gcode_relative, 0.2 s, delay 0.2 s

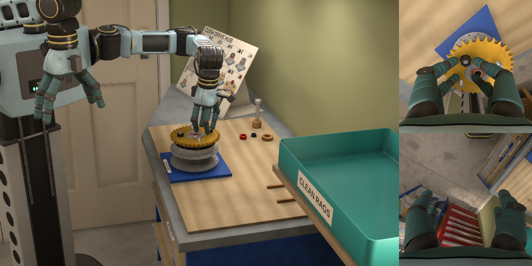R 561 -192 372, 0 0 -100, 0 100 0, 112, tips 19 -66 131, 19 66 131, -19 66 131, -19 -66 131. L 452 320 139, -6 -2 -100, 40 -92 0, 24, tips 18 20 131, 19 -20 131, -19 -20 131, -19 19 131. Base. Camera 1507 -717 785, -66 63 -41, 69 72 0

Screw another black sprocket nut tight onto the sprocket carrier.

T2 G91 G1 X6.9 Y-2.4 Z0.7 A0.2 B-0.2 C24.0 S24.3
